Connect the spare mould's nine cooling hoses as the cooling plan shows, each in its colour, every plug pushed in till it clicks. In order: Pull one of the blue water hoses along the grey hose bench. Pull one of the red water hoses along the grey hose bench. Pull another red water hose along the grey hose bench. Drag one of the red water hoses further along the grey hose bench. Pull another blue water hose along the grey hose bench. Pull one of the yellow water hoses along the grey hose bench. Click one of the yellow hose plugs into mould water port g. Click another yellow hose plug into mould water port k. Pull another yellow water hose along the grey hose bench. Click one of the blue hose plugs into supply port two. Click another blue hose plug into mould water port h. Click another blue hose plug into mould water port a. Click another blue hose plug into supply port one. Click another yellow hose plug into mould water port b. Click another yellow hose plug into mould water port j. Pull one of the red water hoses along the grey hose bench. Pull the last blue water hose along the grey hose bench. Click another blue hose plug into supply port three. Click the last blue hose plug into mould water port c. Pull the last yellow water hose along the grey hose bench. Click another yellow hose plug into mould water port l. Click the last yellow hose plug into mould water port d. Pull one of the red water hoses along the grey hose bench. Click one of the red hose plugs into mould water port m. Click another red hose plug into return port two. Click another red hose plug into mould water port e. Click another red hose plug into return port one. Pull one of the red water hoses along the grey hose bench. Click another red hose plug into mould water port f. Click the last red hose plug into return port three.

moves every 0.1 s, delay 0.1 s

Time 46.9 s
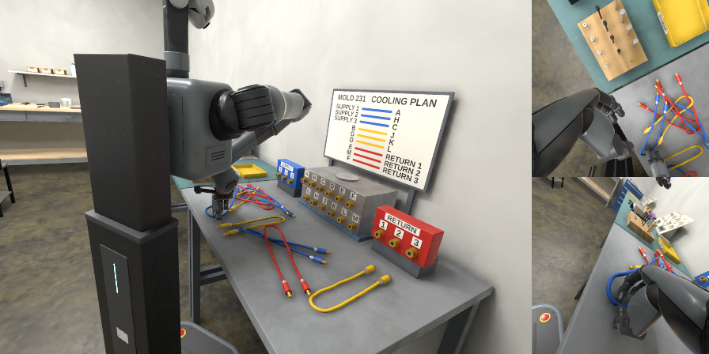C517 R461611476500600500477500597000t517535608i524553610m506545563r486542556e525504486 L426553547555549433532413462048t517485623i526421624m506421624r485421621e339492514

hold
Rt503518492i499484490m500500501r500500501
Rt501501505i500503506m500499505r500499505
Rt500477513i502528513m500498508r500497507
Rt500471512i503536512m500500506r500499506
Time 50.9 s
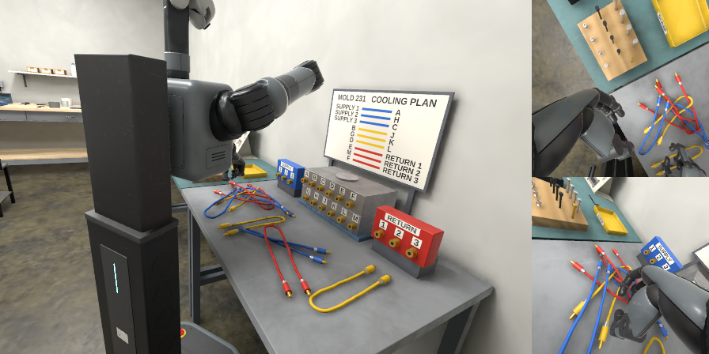C517 R470582504496600493555508583012t517526608i526567609m506544575r487540567e531482478 L427553547555550433532413462048t517485623i526421624m506421624r485421621e339492514

R508499502501518498500
R508499502501518498500
R508500501501518498500
R507500501501518499500
R507500501501518499500
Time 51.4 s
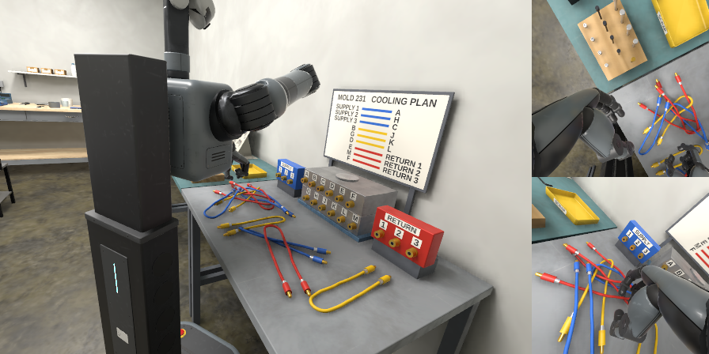C517 R474582505497600496580505560012t517526608i526567609m506544575r487540567e528485481 L426553547555550433532413462048t517485623i526421624m506421624r485421621e339492514

R507500501501518498500
R507501501500518498500
R506501501500517499500
R506501501501517499500
R506501501501518499500
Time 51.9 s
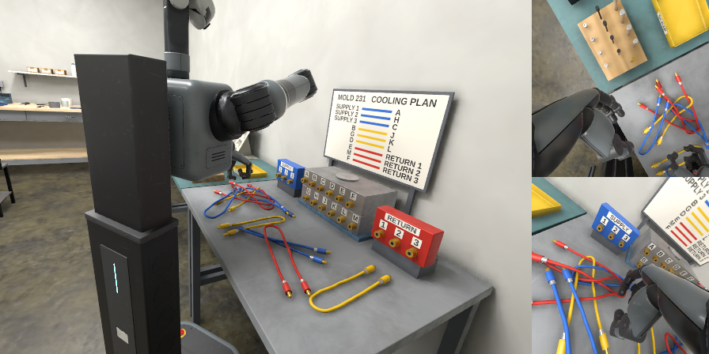C517 R478582506498600498596502529012t517526608i526567609m506544575r487540567e527489483 L426553547555550433532413462048t517485623i526421624m506421624r485421621e339492514

R506501501500518499500
R505502501500518499500
R505502501501518499500
R505502501501518500500
R505502501500518500500
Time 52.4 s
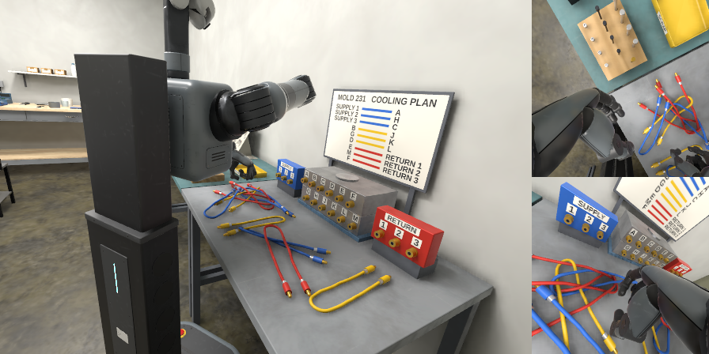C517 R481583507499600500600501494012t517526608i526567609m506544575r487540567e528493484 L426553547555550433532413462048t517485623i526421624m506421624r485421621e339492514

R504502501500518500500
R504502501500518499500
R504502501500518499500
R503503501500518500500
R503503501500518500500
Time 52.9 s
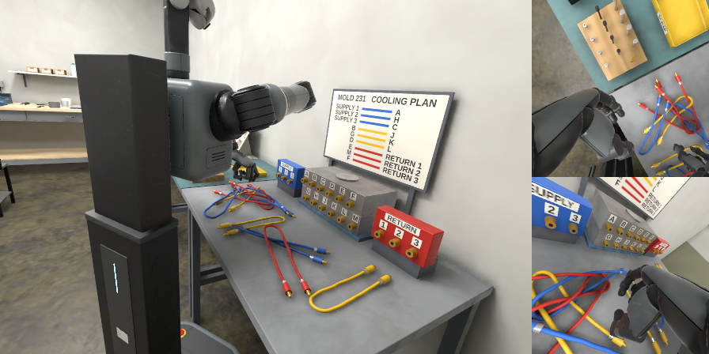C517 R483584508500600500592500460012t517526608i526567609m506544575r487540567e529498484 L426553547555550433532413462048t517485623i526421624m506421624r485421621e339492514

R504503500500518500500
R504503500500518500500
R504503501500518500500
R503504501500518500500
R503504501500518500500
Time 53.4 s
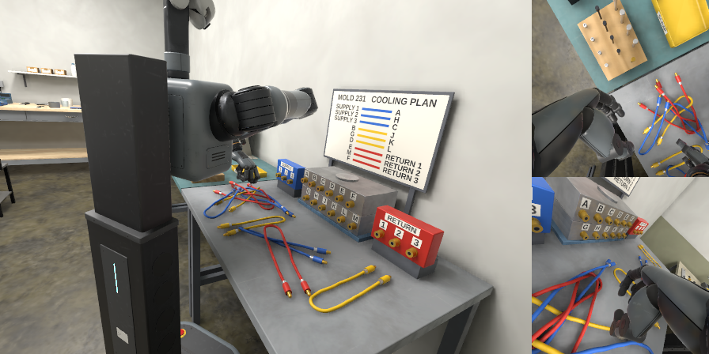C517 R485585508500600500572500431012t517526608i526567609m506544575r487540567e531503483 L427553547555550433532413462048t517485623i526421624m506421624r485421621e339492514

R504504501500518500500
R504505501501518500500
R503505500501517500500
R503505500500517500500
R503505501500518500500
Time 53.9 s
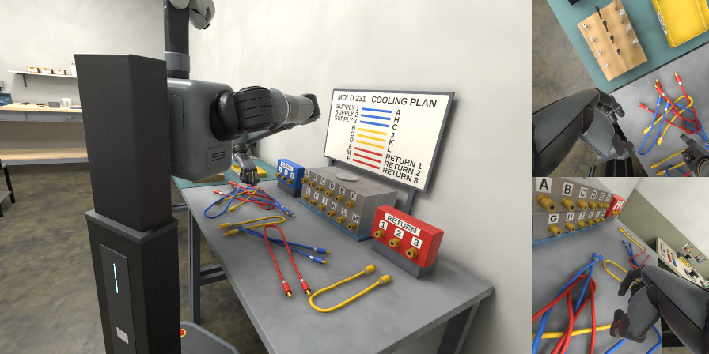C517 R487588509500600500544500410012t517526608i526567609m506544575r487540567e534507481 L427553547555550433532413462048t517485623i526421624m506421624r485421621e339492514

R503506501500518500500
R504506500500518500500
R503507500500518501500
R503507500500518501500
R504507500500518500500
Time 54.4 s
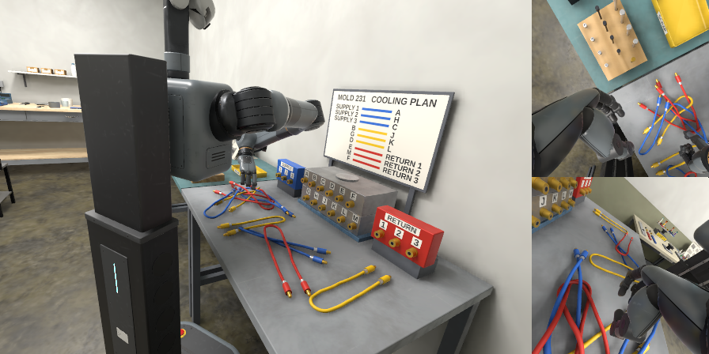C517 R489592510500600500511500401012t517526608i526567609m506544575r487540567e538512478 L427553547555550433532413462048t517485623i526421624m506421624r485421621e339492514

R503507500501518500500
R503507500500518500500
R503507501500518500500
R504507501500517500500
R503506500500516500500
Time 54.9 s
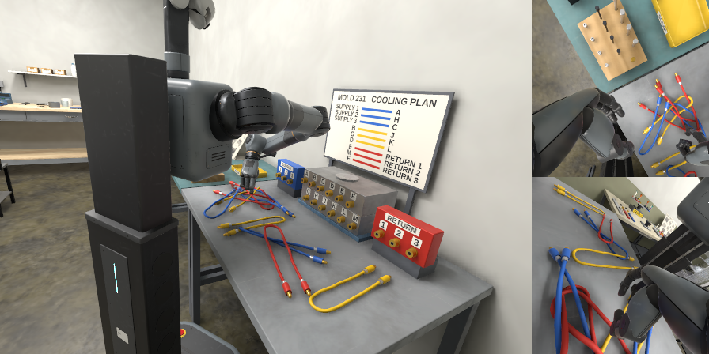C517 R491595510500600500476500403012t517526608i526567609m506544575r487540567e543516473 L427553547555550433532413462048t517485623i526421624m506421624r485421621e339492514

R502505500500513500500
R501503500501508500500
R501501500501504500500
R500500500
hold
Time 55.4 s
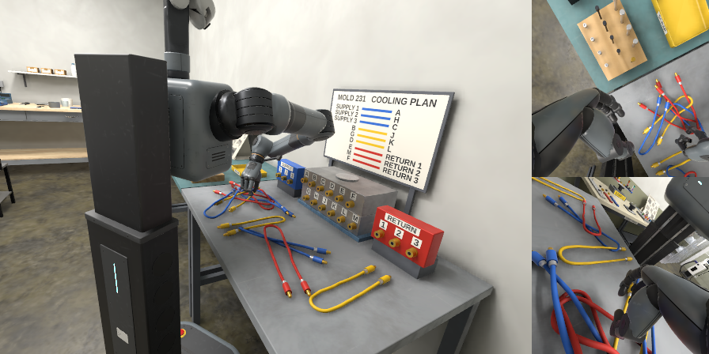C517 R491597510500600501459501409012t517526608i526567609m506544575r487540567e545517471 L427553547555550433532413462048t517485623i526421624m506421624r485421621e339492514

hold
R498507500e497501503
R495515500e495505504
R493520500
R494522501
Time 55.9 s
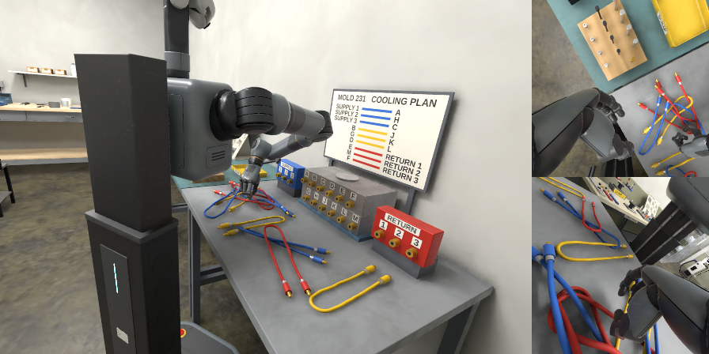C517 R490603510500600501459501409012t517526608i526567609m506544575r487540567e543520472 L427553547555550433532413462048t517485623i526421624m506421624r485421621e339492514

R496520500
R499516499
R500514498
R502514496
R505511491
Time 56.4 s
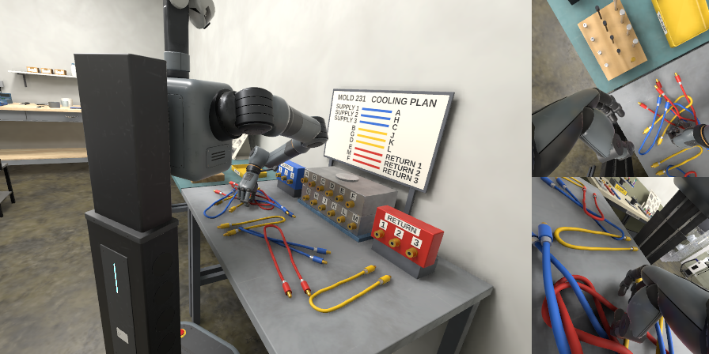C517 R488610510500600502459502409012t517527606i526567609m506544575r487540567e541524473 L426553547555550433532413462048t517485623i526421624m506421624r485421621e339492514

R508509486
R510509484t501498503
R510508483t502497504
R510507482t503497505
R511507482498500500500t504496505
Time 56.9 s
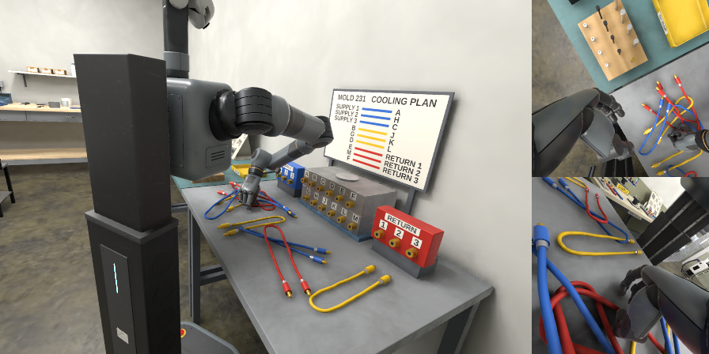C517 R492611504500600502460502409011t515528605i526567609m506544575r487540567e545523469 L426553547556549433532413462048t517485623i526421624m506421624r485421621e339492514

R512508482t504496505
R511508483t505496505
R510510485t505495506
R508512488t505495506
Rt505495506
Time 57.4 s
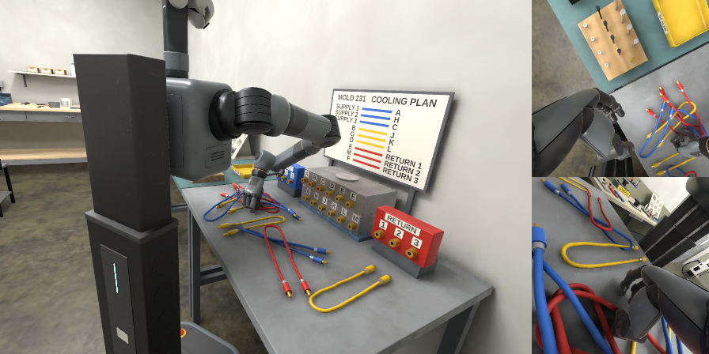C517 R495611499500600502460502408012t516527606i526567609m506544575r487540567e549521464 L426553547556549433532413462048t517485623i526421624m506421624r485421621e339492514

Rt506495507
hold
Rt507495507
R506512494
R505509495
R504505497t507496507
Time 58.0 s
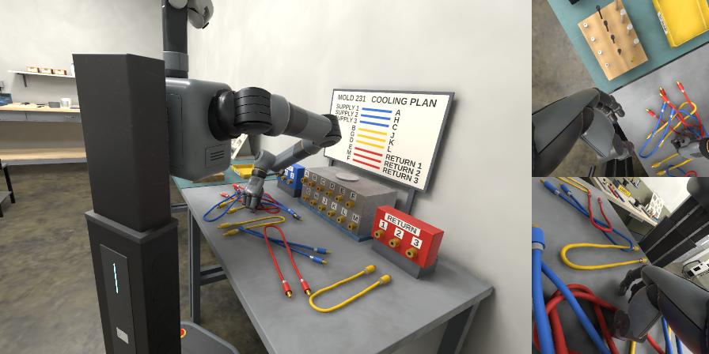C517 R495610498500600502460502408013t516525607i526567609m506544575r487540567e550521464 L426553547556549433532413462048t517485623i526421624m506421624r485421621e339492514

R504501499
R503498501t506496505
R504498504
R504499507t502497501
R503504506
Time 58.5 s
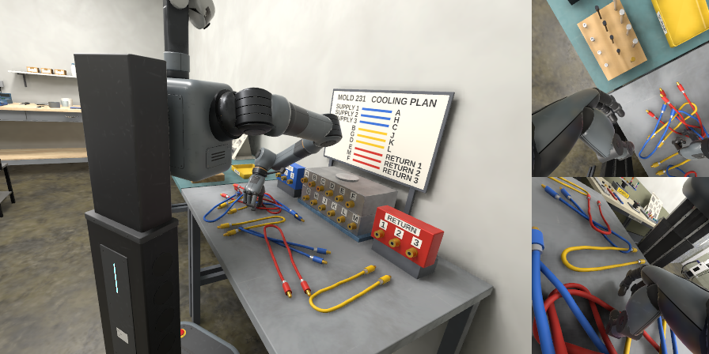C517 R496609500500600501460501409016t523523612i526567609m506544575r487540567e549521465 L427553547555550433532413462048t517485623i526421624m506421624r485421621e339492514

R501508503t498500498
R500510501t497500497 L499500500
R500510500t496501497
R500508500t497501498
Rt496501499
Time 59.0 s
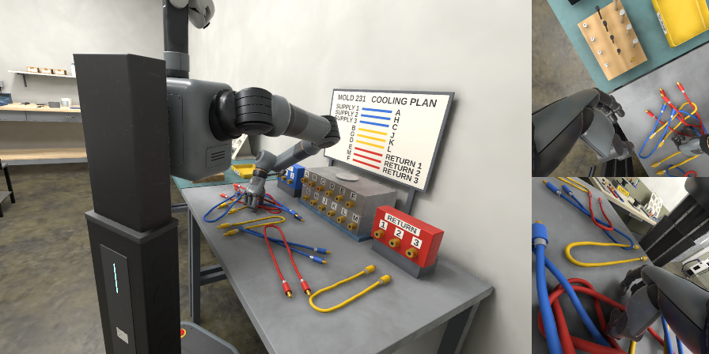C517 R496611501501600502459502409015t522524608i526567609m506544575r487540567e548522465 L426552547555550433532413462048t517485623i526421624m506421624r485421621e339491514

Rt495502499
Rt494502499 L501501501
Rt494502499
Rt496503500i500498501
Rt498508500i499493501
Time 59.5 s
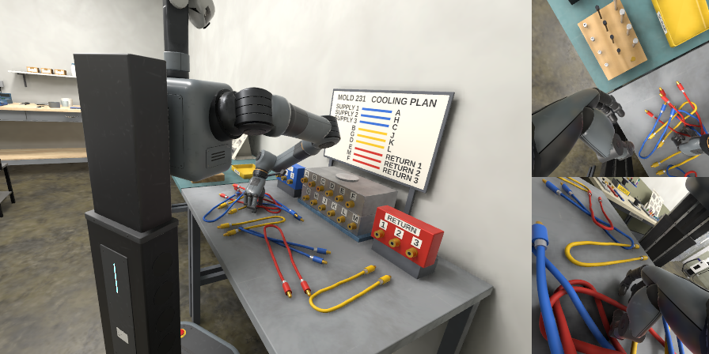C517 R497611501501600502459502409013t518525607i526567608m506544575r487540567e548522465 L426553547555550433532413462048t517485623i526421624m506421624r485421621e339492514

Rt500507500i500495500
R499506500t501511496i500492496m500500498r500500498
Rt502518492i499487492m500500497r500500497
Rt502521490i499485491m500500497r500500497
Ri499489495m500500497r500500497
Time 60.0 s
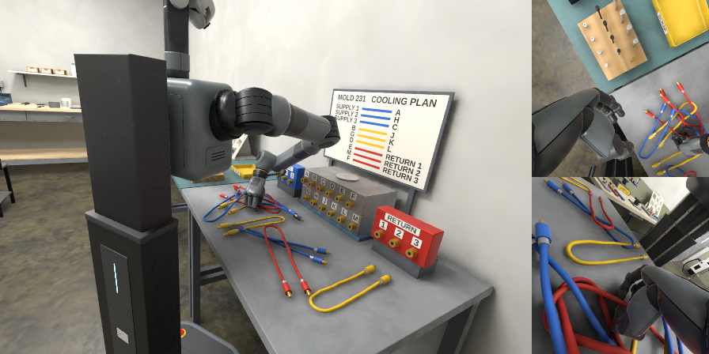C517 R496611502501600502459503409000t519534605i525553603m506544573r487540564e548522466 L426553547555550433532413462048t517485623i526421624m506421624r485421621e339492514

Rt499495502i500505505m500500502r500500502
Rt500503500i500498503m500499501r500500501
Rt501512495i499491497m500500498r500501499 L501500500
Rt502518492i499486491m500500497r500500497
Rt502516493i499488493m500500497r500500497 L500500501
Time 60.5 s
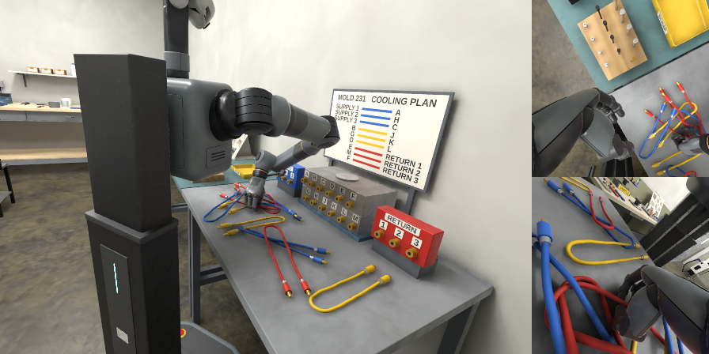C517 R496612502501600502459502409000t518534605i524552605m506544571r487541563e548522466 L426553547555550433532413462048t517485623i526421624m506421624r485421621e339492514

Rt501512496i499491496m500500497r500500497
Rt501510498i500493498m500500497
Rt500509498i499494498m500500497r500500497
Rt500508498i499495498m500500497r500501497
R500504498t500507499i500497499m500500497
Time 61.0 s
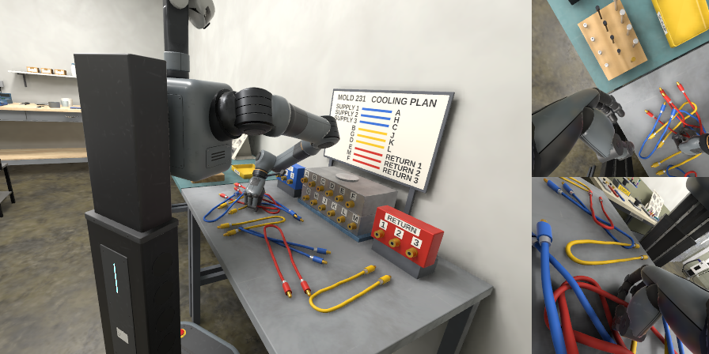C517 R496612501501600502459502409000t518533606i524552607m506544567r487541559e548522466 L426553547555550433532413462048t517485623i526421624m506421624r485421621e339492514

R500500498t500505499i500498500r500501498
R500495498t500504499i500499500m500501498r500501499
R503492497499499501500t500504499i500499500m500501500r500501500
R508490496499497501500t500503499i500499500m500500502r500500502
R512492495499496500500t500502500i500499501m500500503r500499503
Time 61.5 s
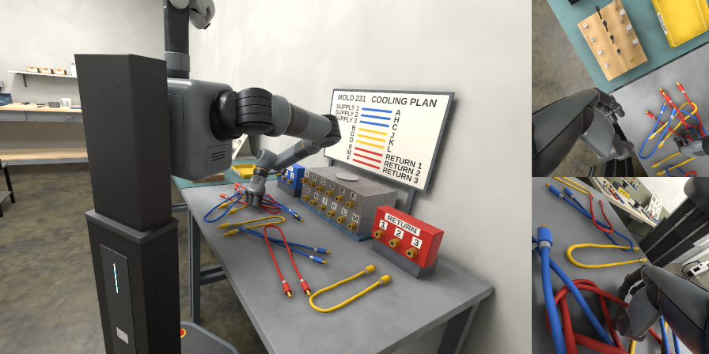C517 R498608500500600501462501408000t518533607i524553608m506545565r486542557e549520464 L426553547555549433532413462048t517485623i526421624m506421624r485421621e339492514

R514495494499495500500m500499504r500499504
R516497494500494500500t500502500i500499500m500500504
R516498495500494500500m500500504r500499503
R515498495500494500500m500500503r500499503
R514498495500493500500m500500502
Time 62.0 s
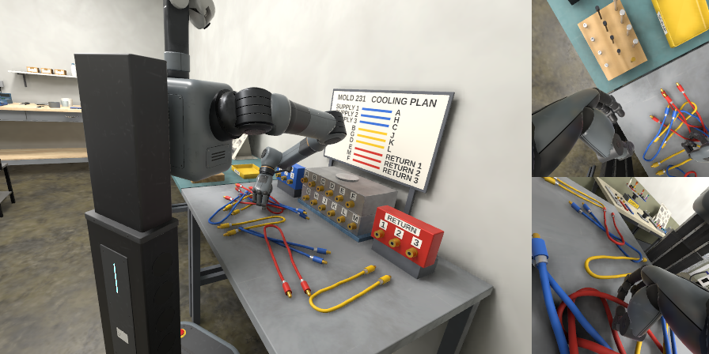C517 R506607498500600501472501404000t517533608i524553609m506544571r487541563e552517461 L426553547555549433532413462048t517485623i526421624m506421624r485421621e339492514

R512499495500493500500m500500502r500500502
R510499496499495500500
R506499498499497500500r500500501
R502500499i500499500m500500501
Rr500500501
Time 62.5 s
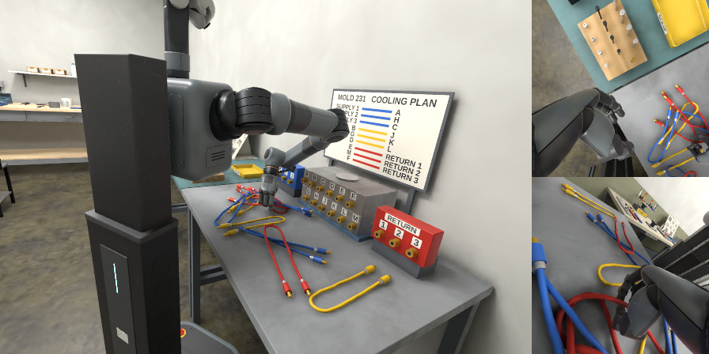C517 R511606497500600500480500402000t517533608i524553609m506544573r487540565e553516460 L426553547555550433532413462048t517485623i526421624m506421624r485421621e339492514

hold
hold
hold
Rt501505498i500496498
R500500500501500500500t501512495i499490494m500500498r500500498
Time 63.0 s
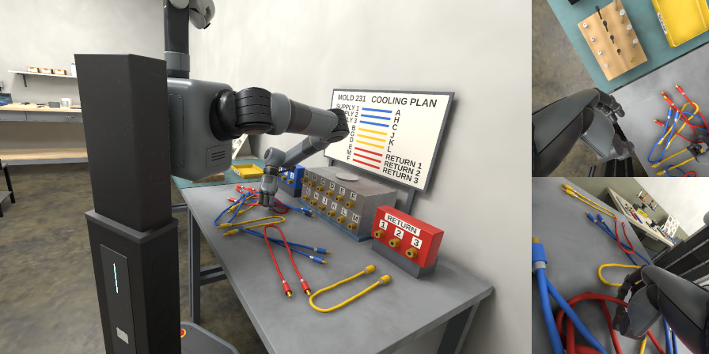C517 R510606496500600500480500402000t517533608i524553609m506544573r487541565e553516460 L426553547555550433532413462048t517485623i526421624m506421624r485421621e339492514

Rt503519490i499484489m500500497r500500497
Rt504521488i499482486m500500497
Rt503521489m500500497r500500497
Ri499483488m500500497r500500497
R500499500t503520490m500500497
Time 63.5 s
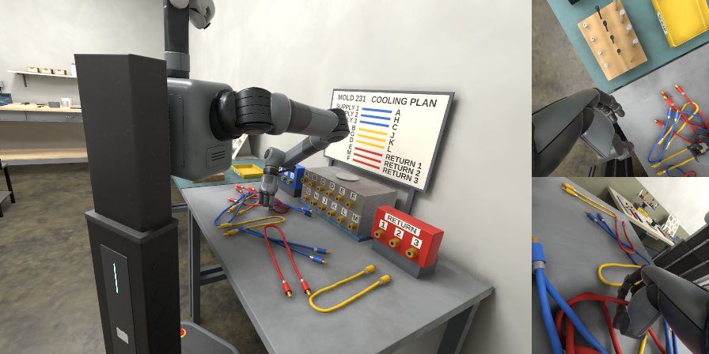C517 R510606497500600501480501402000t518535606i524552607m506544569r487541561e553516460 L426553547555550433532413462048t517485623i526421624m506421624r485421621e339492514

R500497500499500500500m500500497r500500497
R500493500499501500500m500500497
R499489501498503501500m500500497r500501498
R499484501498504501500r500501498
R499479501497505501500m500501498
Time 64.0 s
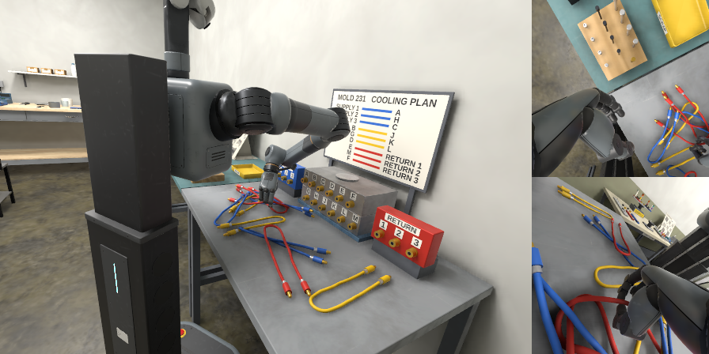C517 R510602497499600498476498403000t518535606i524552607m506544564r487541558e554514460 L426553547555549433532413462048t517485623i526421624m506421624r485421621e339492514

R498476501496505501500r500501499
R497473501496505501500e501488500
R497471502497506501500e502486498
R497470503497506501500r500501500
R496468504497505501500
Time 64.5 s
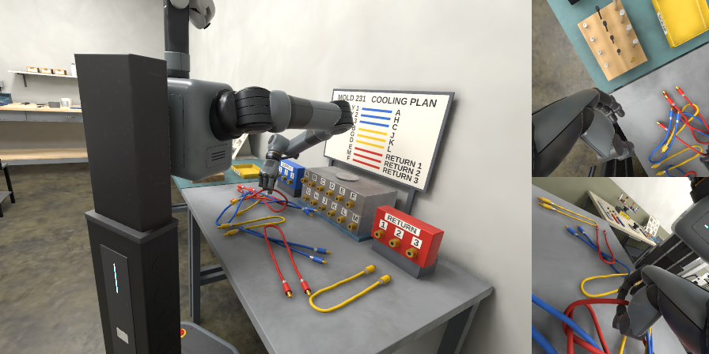C517 R509587498497600492466491407000t518536606i524552607m506545563r486543557e555508459 L426553547555549433532413462048t517485623i526421624m506421624r485421621e339492514

R495467504498504501500
R495467504499504501500
R495468505499505501500
R495467504498505501500
R495467504498504501500
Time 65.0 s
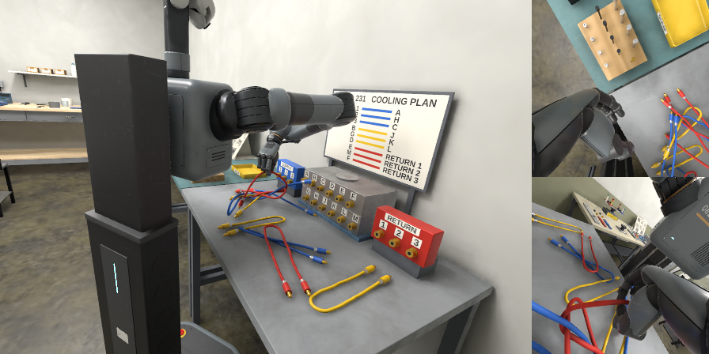C517 R506569500494599489458488410000t518536606i524552607m506545563r486543557e555502457 L426553547555550433532413462048t517485623i526421624m506421624r485421621e339492514

R495469505499504500500
R495472505499504500500
R496476503499503500500
R497482502499502500500
R498487502499502501500
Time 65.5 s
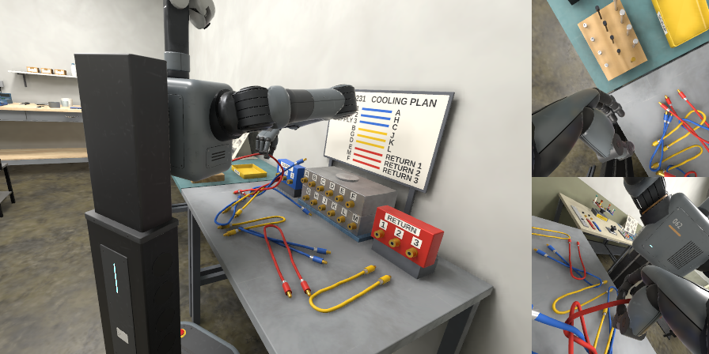C517 R503555502493599487452486413000t518536606i524552607m506545563r486543557e555497457 L426553547555549433532413462048t517485623i526421624m506421624r485421621e339492514

R499490502
R499493501500501500500
hold
hold
hold
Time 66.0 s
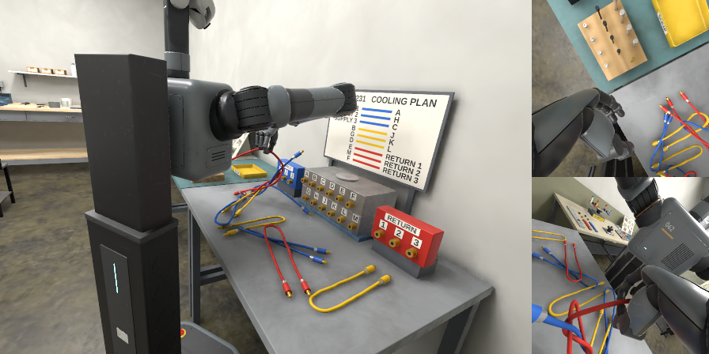C517 R503552502492599487451485414000t518536606i524552607m506545563r486543557e555497457 L426553547555550433532413462048t517485623i526421624m506421624r485421621e339492514

hold
hold
hold
hold
hold
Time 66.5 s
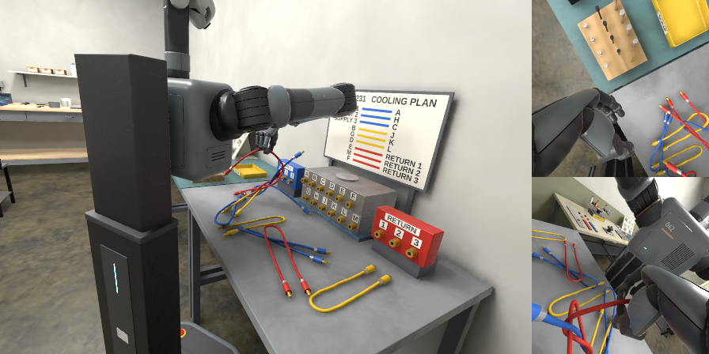C517 R503552502492599487451485414000t518536606i524552607m506545563r486543557e555497457 L426553547555550433532413462048t517485623i526421624m506421624r485421621e339492514

hold
hold
hold
hold
hold
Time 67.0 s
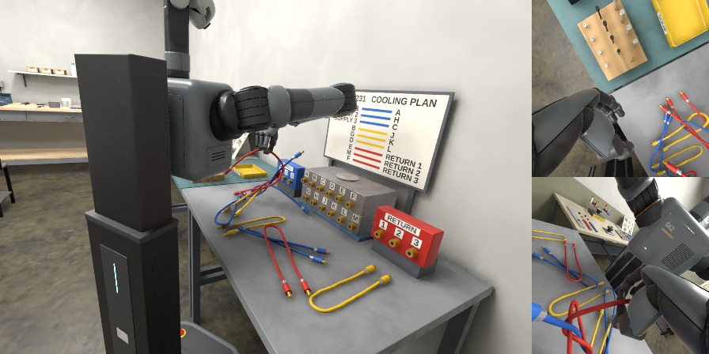C517 R503552502492599487451485414000t518536606i524552607m506545563r486543557e555497457 L426553547555550433532413462048t517485623i526421624m506421624r485421621e339492514

hold
hold
hold
hold
hold
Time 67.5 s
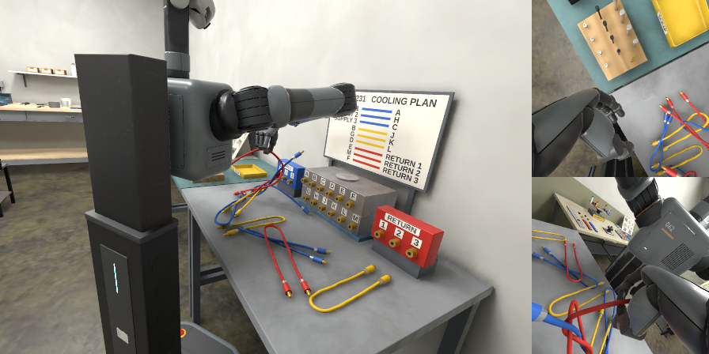C517 R503552502492599487451485414000t518536606i524552607m506545563r486543557e555497457 L426553547555550433532413462048t517485623i526421624m506421624r485421621e339492514

hold
hold
hold
hold
hold
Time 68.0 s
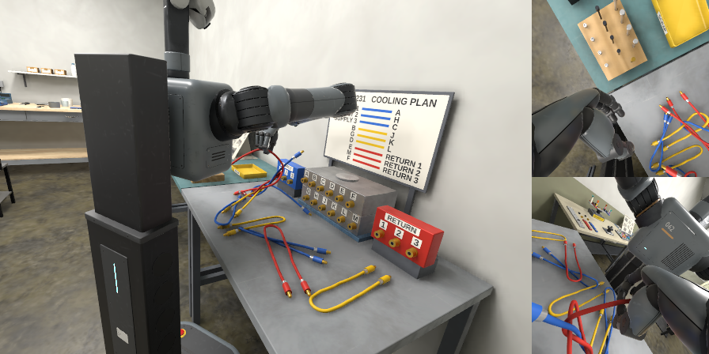C517 R503552502492599487451485414000t518536606i524552607m506545563r486543557e555497457 L426553547555550433532413462048t517485623i526421624m506421624r485421621e339492514

hold
hold
hold
hold
Lt500501501i500499501m500501500
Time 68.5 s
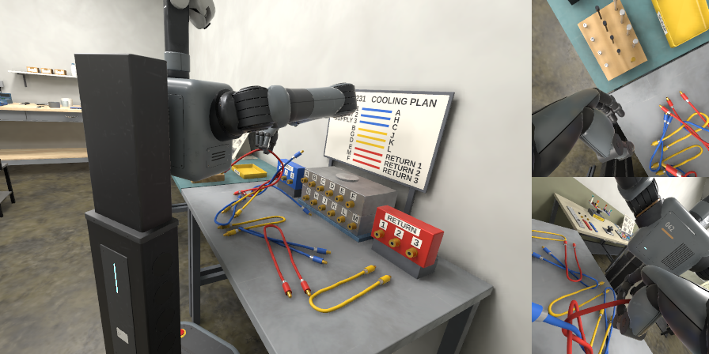C517 R503552502492599487451485414000t518536606i524552607m506545563r486543557e555497457 L426553547555550433532413462048t517485623i526421624m506421624r485421621e339492514

Lt500507501i501492502m500510497r501506498
Lt499516501i501485502m500528479r502522488
Lt500523499i502478499m500533461r503538465
Lt500521497i502482497m500521462r502532457
Lm500508475r501515460
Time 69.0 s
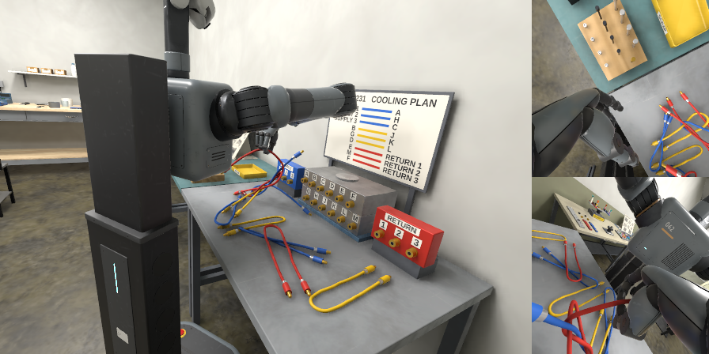C517 R503552502492599487451485414000t518536606i524552607m506545563r486543557e555497457 L426553547555550433532413462065t517507623i529398625m506455589r487458589e339492514

Lm500501488
Lm500501494
Lm500500496
Lt500493502i500500501r500500499
R501499498501499499500 L501500499500498502500t500486502i499505500
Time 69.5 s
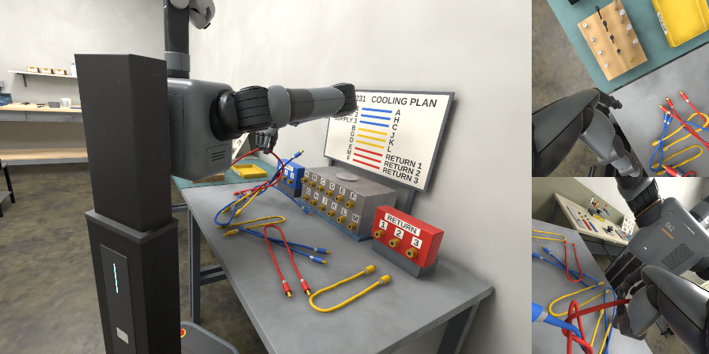C517 R503552502492599487451485414000t518536606i524552607m506545563r486543557e555497457 L426553547555550433532413462068t517512622i529398625m506456575r487460567e339492514

R502499497 L502501497499494503500t500483498i499511500
R505499496502498499500 L503501496498492504500t500486495i499512498
R507500493502497499500e502495494 L503501496498492505500t500488488i499512493
R510500490503495499500e504494489 L504500495498489506500t500488487i499512486
R512500488504494498500e505494486 L505501493497486507500t500489490i499511486
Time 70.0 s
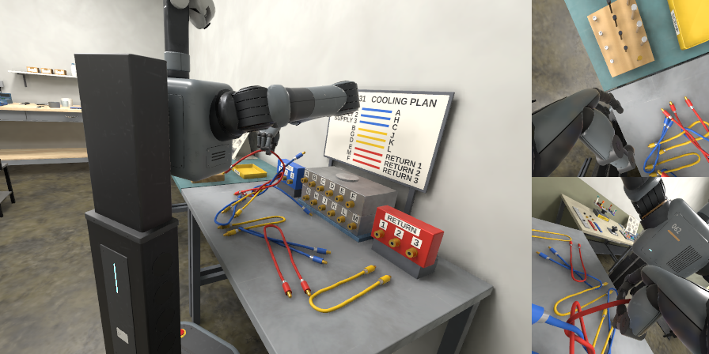C517 R506552499495599491456489411000t518536606i524552607m506545563r486543557e557495453 L428553546561552440544415471035t517488613i527417618m506456575r487460567e339492514

R514500486505493498500e505495485 L505501492496485508500t500491495i499510491
R516501484505492497500e506494481 L505501492496485509500t500498498i500503497
R517502484505491497500e505493481 L506501493496484509500t500498499i499504499
R516502484505491498500 L506502493496484508500t500498499
R515503484505492498500 L506502493496485508500t501500500i500501500
